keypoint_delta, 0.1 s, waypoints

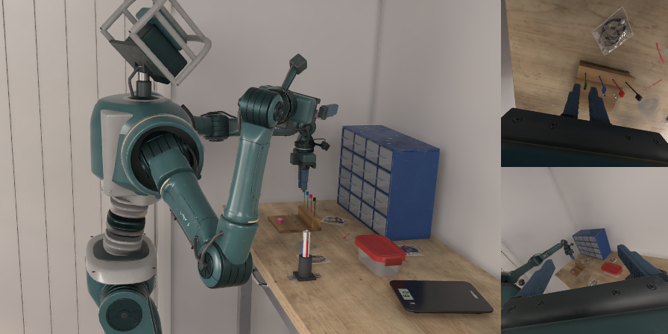R 118 175 1226, 45 7 89, 88 15 -46, 110. L 198 573 2002, 1 100 0, 26 0 -97, 16. Base. Camera 1576, 1 25 97, 100 -3 0

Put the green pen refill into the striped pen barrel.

R500501500 L501506499499499500499499500 B499500500
